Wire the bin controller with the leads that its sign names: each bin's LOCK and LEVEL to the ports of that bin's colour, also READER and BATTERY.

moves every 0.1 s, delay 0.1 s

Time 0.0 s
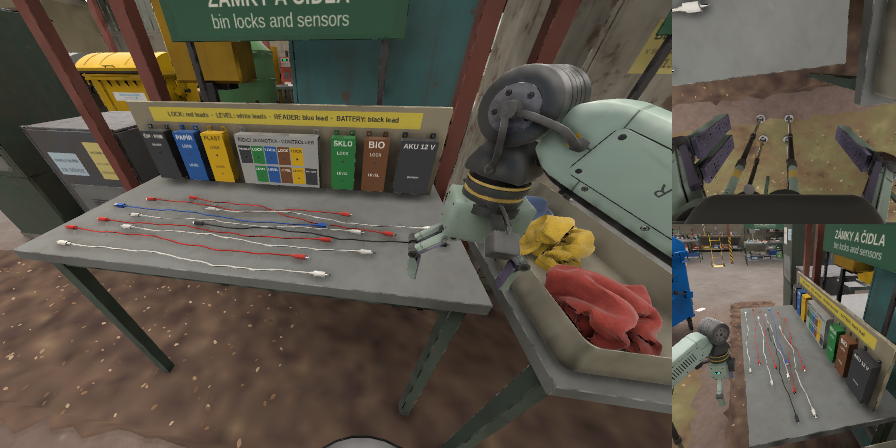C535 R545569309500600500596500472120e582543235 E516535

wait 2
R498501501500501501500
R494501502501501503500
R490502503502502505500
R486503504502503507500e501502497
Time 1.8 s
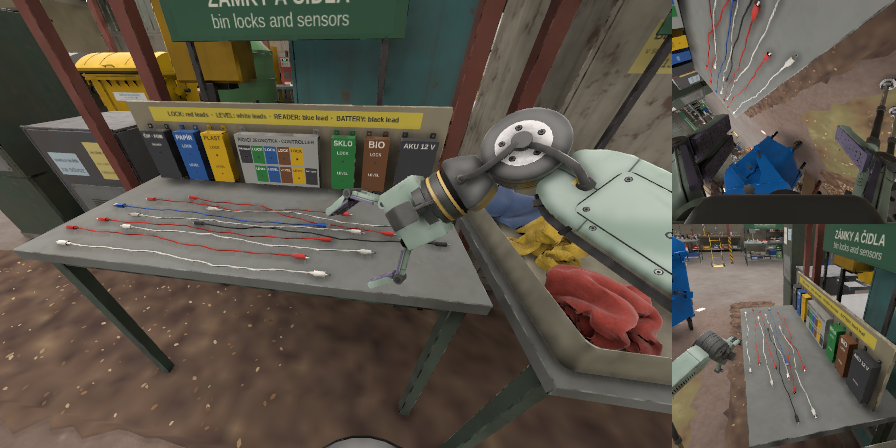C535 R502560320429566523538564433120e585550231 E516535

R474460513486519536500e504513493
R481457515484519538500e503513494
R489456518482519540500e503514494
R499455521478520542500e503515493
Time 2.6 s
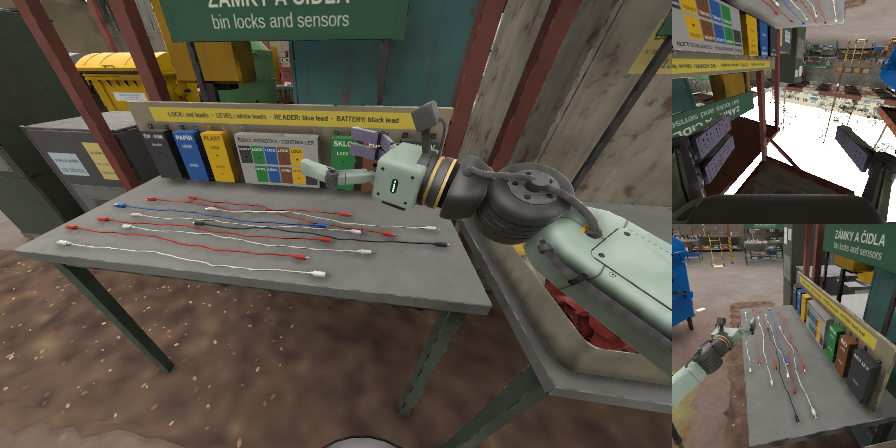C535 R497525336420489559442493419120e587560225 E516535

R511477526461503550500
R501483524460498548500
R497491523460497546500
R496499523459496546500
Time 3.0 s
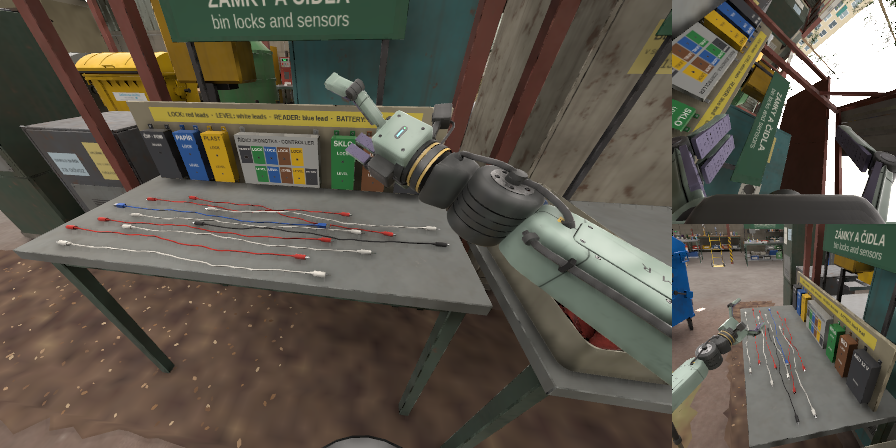C535 R501516348438475574475417450120e588559230 E516535

R494506522458497546500e500493523
R492513519457498544500
R488521516456499543500
R486528512456501541500e498493523
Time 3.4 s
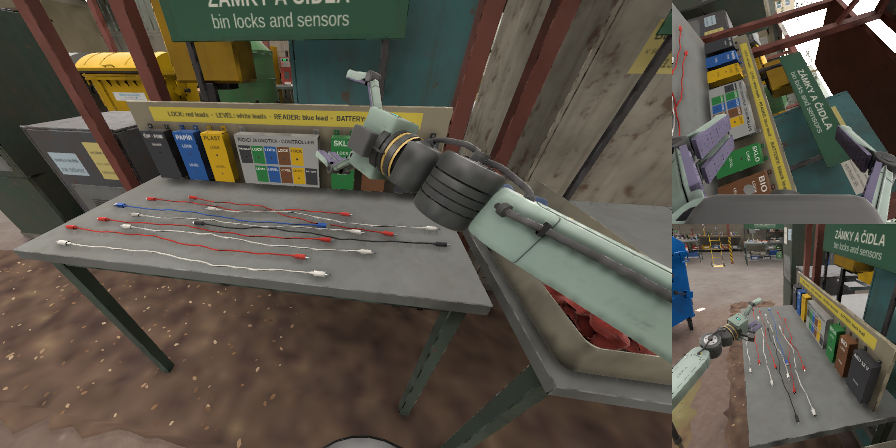C535 R498520357449487585542410511120e587555239 E516535

R484533507457503538500e496491521
R486536503457506534500e495489520
R495540502458512527500e495488518
R507540500463517518500e494488515
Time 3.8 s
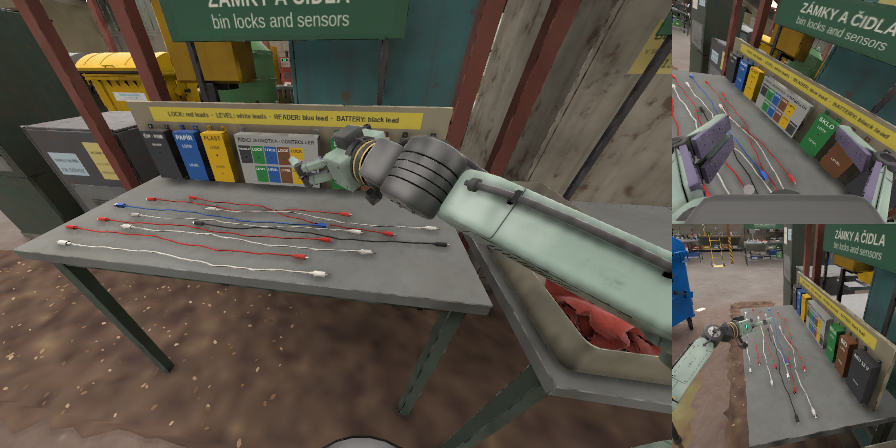C535 R492535360455516588582468548120e586552249 E516535

R514538496467519511500e494489514
R516535492470520507500e494489514
R516532487473520505500e493489513
R516528482475519503500e493490512
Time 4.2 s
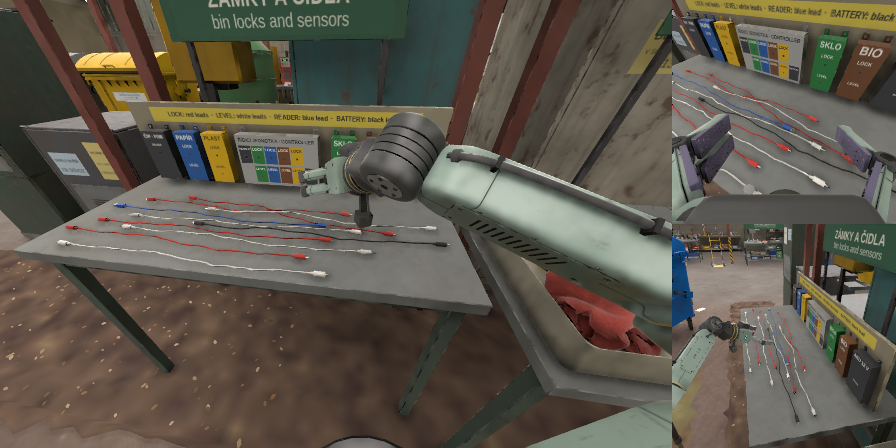C535 R498551357474552582596504529120e584548256 E516535

R516525478476519502500e493490512
R515521476478518501500e493491512
R514517474480517499500e493490511
R514514473481516498500e493490509
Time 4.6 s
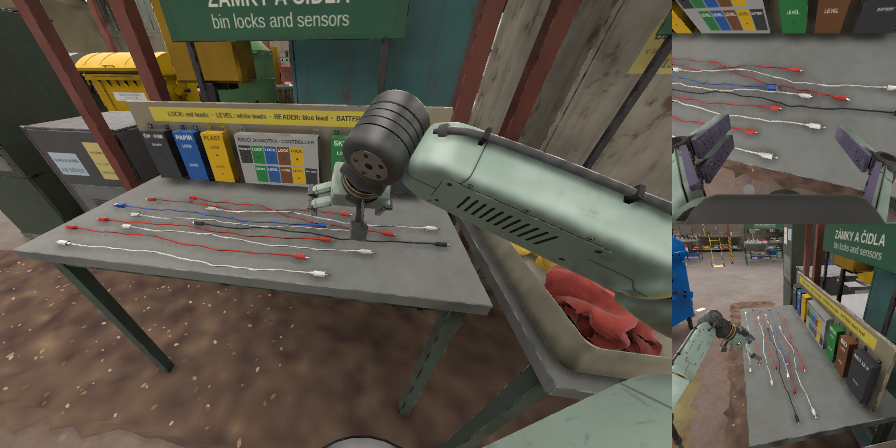C535 R504562347491576564599513498120e582545261 E516535

R513510474483515497500e494492509
R515506477486513496500e494494509
R519500482488511495500e496497507
R525492494492507496500e499502505
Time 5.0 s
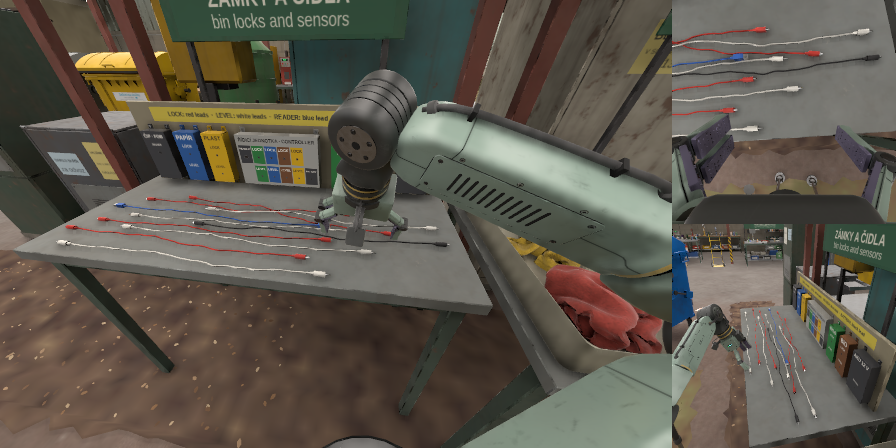C535 R511565336507589545597505475120e579542264 E516535

R530488506496503497500e503507502
R530488512e505509499
R526491511500499499500e505509498
R522493509500499499500
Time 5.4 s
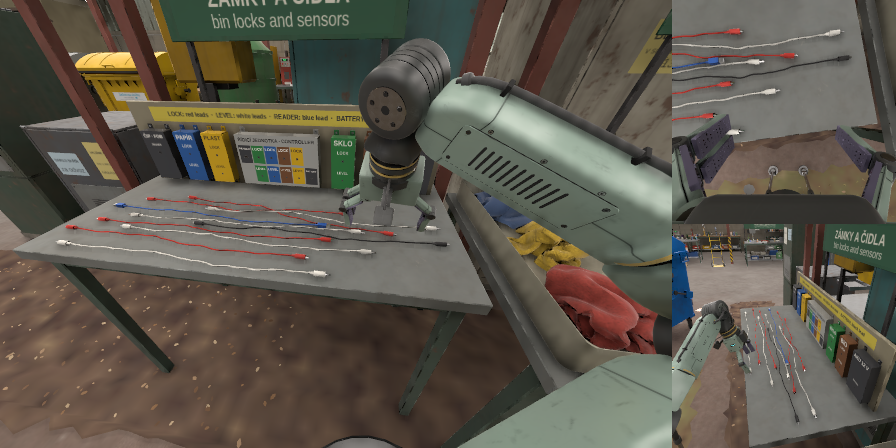C535 R523561338511591539596501470120e580544265 E516535

R516495507
R511496505
R507498503500499499500
hold
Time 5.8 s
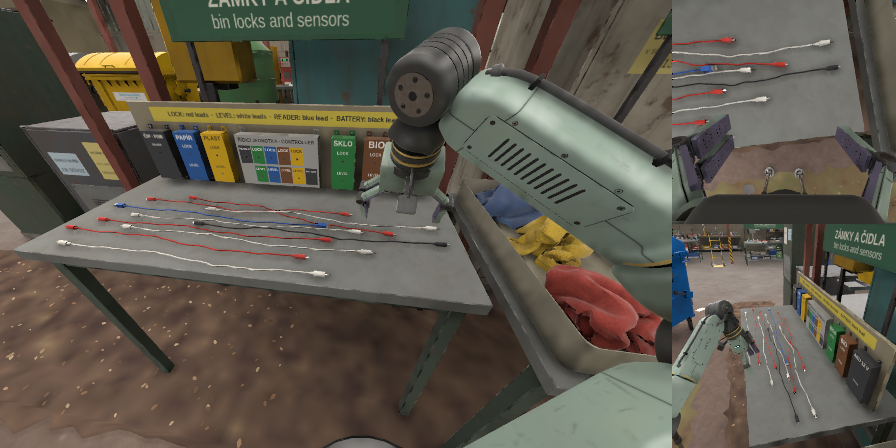C535 R529559340511591539596500471120e582547264 E516535

hold
hold
B501501500
B505505502
B510512504
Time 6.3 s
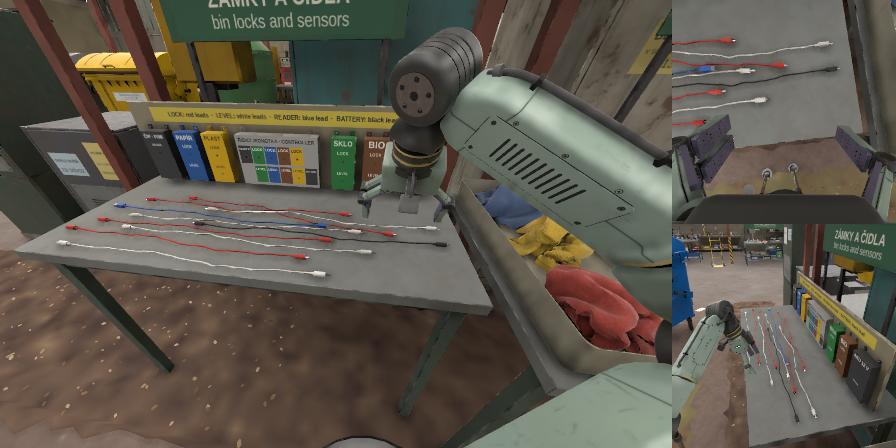C535 R530559340511591539596500472120e582547264 E516535

B515519506
B520524508
B525529510
B529533511
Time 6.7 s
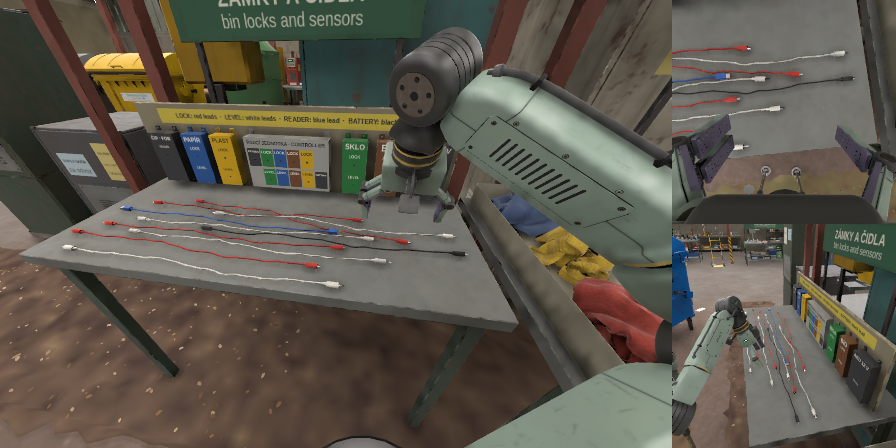C535 R530559340511591539596500472120e583547262 E516535

B531537512
B533539512
B535541513
B534541513
